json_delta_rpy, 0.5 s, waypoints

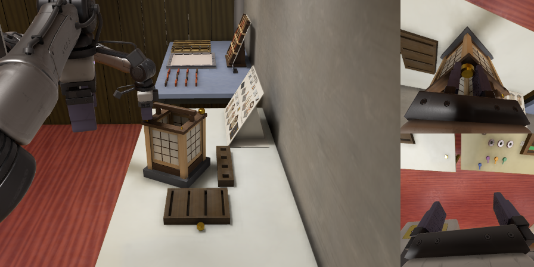R 319 -227 590, 0 0 -100, 9 -100 0, 94. L 419 461 275, 0 0 -100, 2 100 0, 25. Base. Camera 435 -863 854, 12 88 -45, 99 -15 -2

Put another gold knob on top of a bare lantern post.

{"right": {"position": {"x": 0.0, "y": 0.1, "z": 0.0}}, "left": {"position": {"x": 0.4, "y": 1.3, "z": 6.0}, "rotation": {"roll": 0.4, "pitch": 0.3, "yaw": 0.0}, "grip": 0.16}}
